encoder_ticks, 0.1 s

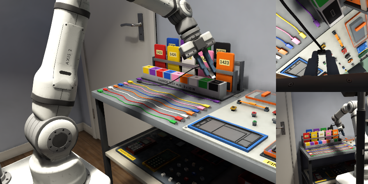R joints 5 15 98 -33 62 -45, 577 -156 906, 9 -49 -87, 80 -49 36, 15. Torso joints 266. Base. Camera -181 -621 1152, 63 70 -34, 72 -69 -7
2110,2224,3162,1674,2752,1532,15,266,0,0,2048

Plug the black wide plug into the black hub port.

2131,2210,3135,1750,2750,1553,0,266,0,0,2048
